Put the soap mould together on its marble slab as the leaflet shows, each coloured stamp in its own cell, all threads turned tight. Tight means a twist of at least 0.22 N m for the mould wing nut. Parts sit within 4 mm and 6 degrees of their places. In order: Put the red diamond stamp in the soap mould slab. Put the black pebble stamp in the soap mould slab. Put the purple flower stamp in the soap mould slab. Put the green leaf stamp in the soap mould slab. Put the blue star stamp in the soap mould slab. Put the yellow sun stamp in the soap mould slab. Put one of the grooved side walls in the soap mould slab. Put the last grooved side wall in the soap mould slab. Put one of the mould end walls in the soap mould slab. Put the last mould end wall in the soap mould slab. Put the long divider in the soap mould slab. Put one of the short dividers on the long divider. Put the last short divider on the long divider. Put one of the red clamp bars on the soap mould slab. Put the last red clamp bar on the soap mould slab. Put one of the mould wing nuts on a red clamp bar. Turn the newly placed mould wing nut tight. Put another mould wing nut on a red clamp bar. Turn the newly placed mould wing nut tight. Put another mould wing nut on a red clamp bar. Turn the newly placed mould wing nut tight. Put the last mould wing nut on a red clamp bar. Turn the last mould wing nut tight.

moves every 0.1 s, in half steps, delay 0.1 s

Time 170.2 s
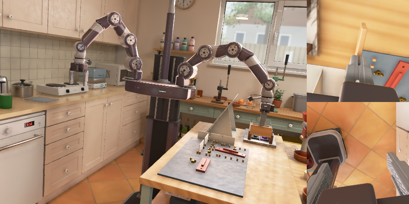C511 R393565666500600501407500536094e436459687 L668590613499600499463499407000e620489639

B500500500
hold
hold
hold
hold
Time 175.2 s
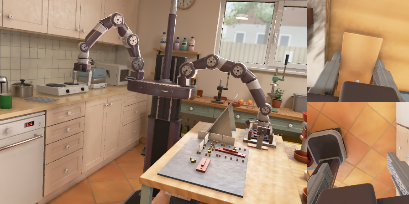C511 R393565666500600501407499536094e436459687 L673625622500600499462500407055e630515640

L497418501
L496404503
L496398503
L499398502
L499400502
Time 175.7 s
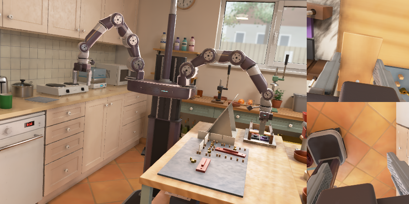C511 R393565666500600501407499536094e437459687 L673600622501600499462499407055e625496643

L499400502
L497398501
L489404499
L474418493499504502500
L442442480499508502500
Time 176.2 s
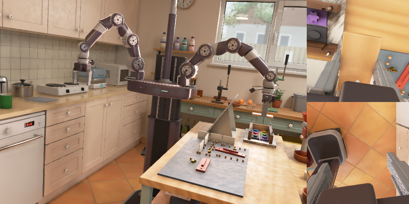C511 R393565666500600501407499536094e437459687 L670575621500600499461499408055e616479645

L411466468502514501500
L388482460502518501500
L374492455499518502500
L370498455499518502500
L370498455501520503500
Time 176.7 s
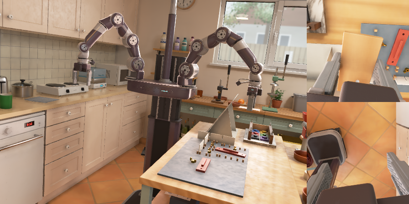C511 R393565666500600501407499536094e437459687 L641571610501600499448500415055e598467642

L372498456500520504500
L373498454498520504500
L373500454499520502500
L373498454501518503500
L371498453500518504500
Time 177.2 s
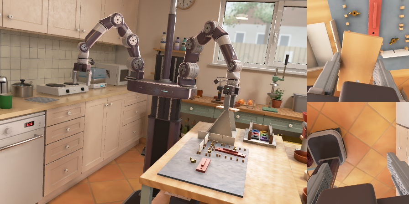C511 R393565666500600501407499536094e437459687 L606570597501600500433501426055e580462638

L373498454498520504500
L373500454498520504500
L373500454498518504500
L379498455499518502500
L389498458499518502500
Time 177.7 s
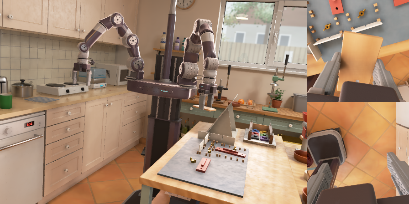C511 R393565666500600501407499536094e437459687 L571570583501600500421501438055e565463632

L414500470498514504500
L444498481498508504500
L475498491
L495498497
hold
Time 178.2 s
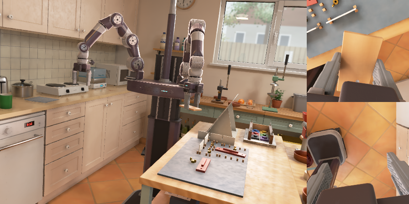C511 R393565666500600501407500536094e437459687 L557570578500600499417499444055e559464629

hold
hold
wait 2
L502500501
hold
hold
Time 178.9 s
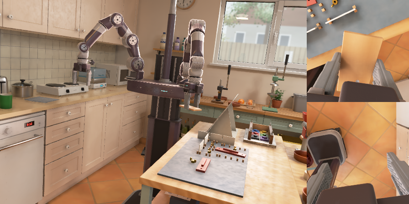C511 R393565666500600501407500536094e437459687 L557571578500600499417499444055e559464629

hold
R509504487500488500460
R522510468500472500460
R536516451498456499460
R547520439498444499484 L504498502
R550522436497440501500
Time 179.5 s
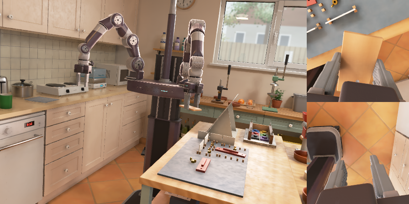C511 R397568659500600501401500517039e437460684 L557571578500600499417499444055e559464629

R554524438498438499500
R556524442498438499500
R559522445497438501500
R564522448497438501500
R565522451498438499500
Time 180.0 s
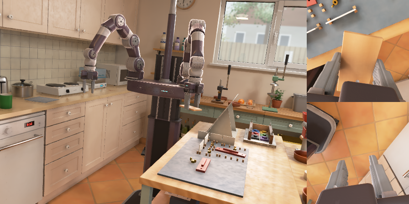C511 R413575641499600500411500454038e443463671 L557571578500600499417499444055e559464629

R568524455498438499500
R569524456498440499500
R568526450494442503500
R568528437485446508500
R571532415473454513500
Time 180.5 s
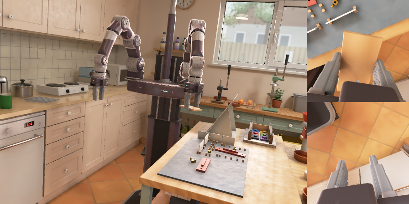C511 R432582627498600497450496413038e451467661 L557571578500600499417499444055e559464629

R570532399462462516500
R565522410462472511500
R559512429467478507500
R554506438468482508500
R562502440468482505500
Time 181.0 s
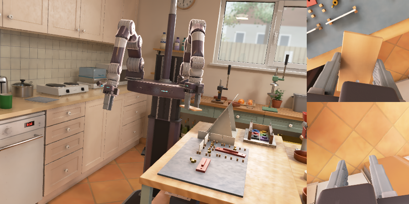C511 R448589604492594467479466408038e461473652 L558571578500600499417499444055e559464629

R569500444469480503500
R572500446467480503500
R565498456469482503500
R550496470478486502500 L499498502
R539494482485490499500
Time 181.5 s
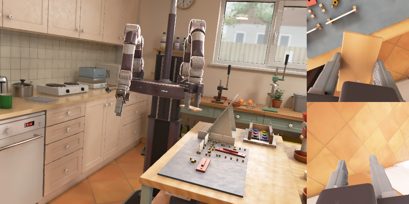C511 R466590590496581442496442419038e470479648 L558571578500600499417499444055e559464629

R533494489486492497500
R532494488485492499500
R533494486487492500500
R532494488487490500500
R532494488487490500500
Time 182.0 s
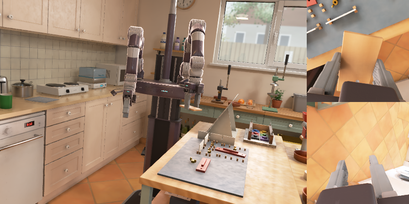C511 R475589586501574433501433426038e474481647 L557571578500600499417499444055e559464629

R556490485480488498500
R598482478465478497500
R629472481455470494500
R640466494453468490500
R638462509454468489500
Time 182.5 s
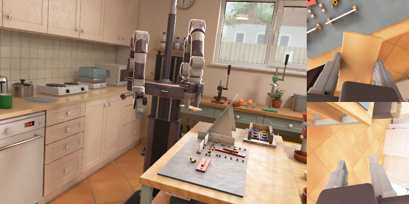C511 R500584581518551416511414450038e488489646 L558571578500600499417499444055e559464629

R634460525456468485500
R630458541455468482500
R627456555456468481500
R609460559465470481500
R582470551474476486500
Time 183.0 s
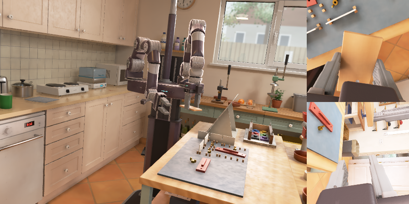C511 R536573590548511413506401490038e504500650 L558571578500600499417499444055e559464629

R550480534482484490500
R520492518491492495500
R503496506
Re472512539
hold
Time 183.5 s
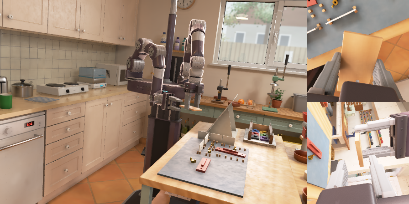C511 R545570596556499417500400501038e508503651 L558571578500600499417499444055e559464629

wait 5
R498498504
hold
hold
R501496498
R505494491
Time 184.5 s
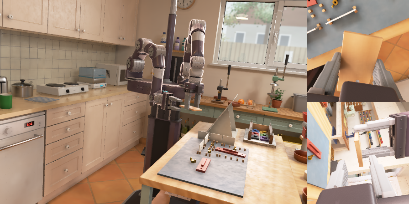C511 R545570595556499417500400501038e507503651 L558571578500600499417499444055e559464629

R511494483499498497500
R516494479
R517496477500500500500
R517498477
R512498482
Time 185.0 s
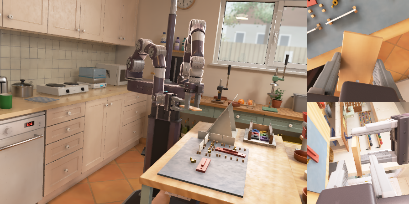C511 R550569589557498418499400502038e508504649 L558571578500600499417499444055e559464629

R507498490
R502496496
R499498502500500500462
hold
hold
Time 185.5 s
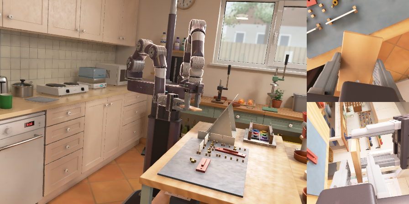C511 R551569587557498418499400501008e508504649 L558571578500600499417499444055e559464629

hold
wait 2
L498498504503500499500
hold
R500496504
hold
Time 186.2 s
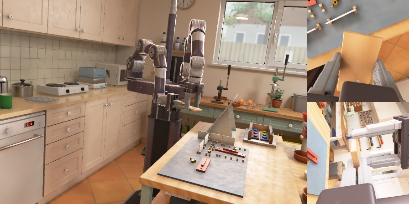C511 R551569587557499418499400501007e508504649 L558571578500600500417499444055e559464629

hold
hold
L499498502500500500514
hold
hold
hold
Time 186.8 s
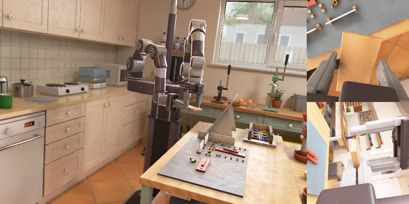C511 R551569587557498418500400502007e509504649 L558571578499600500417499444069e559464629

L498492504
L498480504
L498466504
L500452504
L500450504
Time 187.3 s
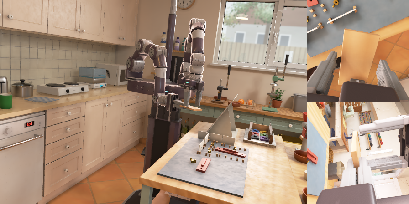C511 R551569587557498418499400502007e509504649 L558564578499600500417499444069e559461632

L498460504
L499474502
hold
hold
hold
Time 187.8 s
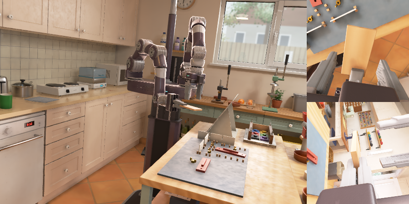C511 R551569587557499418499400501007e509504649 L558558578499600500417499444069e560459635

L498498504
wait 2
L495498504
hold
L497496505
hold
